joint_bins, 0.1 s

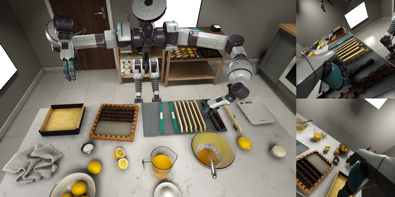R joints 98 84 -33 117 -94 93 -150, 573 -475 364, 0 -1 -100, 100 0 0, 119, tips 21 -14 152, 30 130 154, 6 130 155. L joints 124 66 -108 89 132 -65 -79, 696 374 26, -1 -4 -100, -3 100 -4, 5, tips 22 -46 152, 30 -72 154, 6 -71 154. Torso joints 424. Base. Camera 1414 -140 913, -71 8 -70, 10 99 0

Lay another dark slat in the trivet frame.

128 128 128 128 128 128 128 255 128 128 128 128 128 128 128 128 128 129 128 129 128 128 127 129 0 128 128 128 128 128 128 128 128 128 128 128 128 128
